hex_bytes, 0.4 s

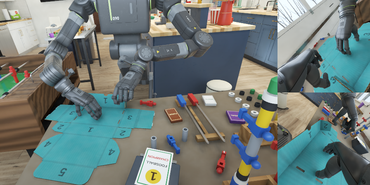R -249 433 607, 0 100 -1, 99 0 -14, 76, tips 15 3 125, 20 92 126, 3 96 125, -12 95 122, -28 96 107. L -85 372 581, -13 97 -20, 54 24 81, 27, tips 16 -18 106, 16 -76 107, 6 -43 74, -10 -40 66, -21 -39 60. Base. Camera 450, -3 48 87, 100 5 0

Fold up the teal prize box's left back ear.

8008008008008008002F58008008008008008008008008008008008008008008006A77618E27978C0B67B84800800800800800800800800800800800800800800800800800800
